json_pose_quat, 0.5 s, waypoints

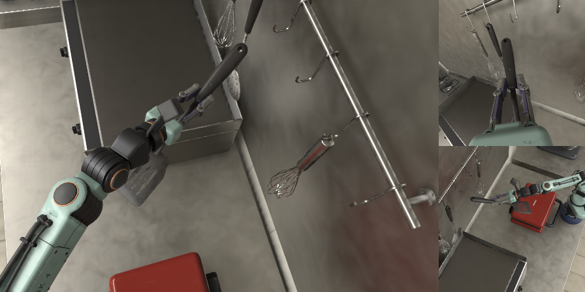R 588 37 527, 95 -18 -25, -19 -98 0, 19. Camera 302 -80 1027, 41 9 -91, 47 -87 13
{"arm": {"position": [0.588, 0.037, 0.527], "rotation": [0.060, 0.787, -0.074, 0.609], "gripper": 0.019}}

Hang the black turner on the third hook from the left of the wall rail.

{"arm": {"position": [0.606, 0.014, 0.581], "rotation": [0.050, 0.789, -0.062, 0.609], "gripper": 0.000}}
